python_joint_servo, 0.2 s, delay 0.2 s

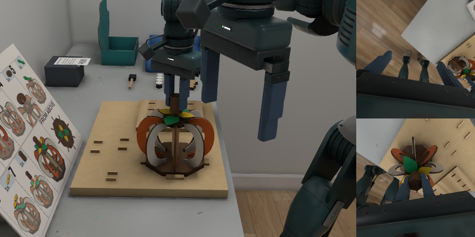R joints 80 66 -82 121 -94 91 30, 385 -275 177, 0 0 -100, 40 -91 0, 26. L joints 110 22 -94 77 -72 98 -125, 512 93 339, 0 0 -100, 0 -100 0, 110. Torso joints 425. Base. Camera 820 475 563, -45 -77 -44, -87 50 2
right.servo_j([1.400, 1.160, -1.426, 2.105, -1.641, 1.594, 0.523])
right.gripper.move(0.026)
left.servo_j([1.924, 0.383, -1.642, 1.340, -1.265, 1.704, -2.176])
left.gripper.move(0.110)
torso.move(0.425)
base.move(0.000, 0.000, 0.000)

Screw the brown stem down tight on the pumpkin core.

right.servo_j([1.483, 1.160, -1.487, 2.104, -1.600, 1.593, 1.414])
right.gripper.move(0.000)
left.servo_j([1.938, 0.376, -1.635, 1.321, -1.256, 1.723, -2.184])
torso.move(0.415)
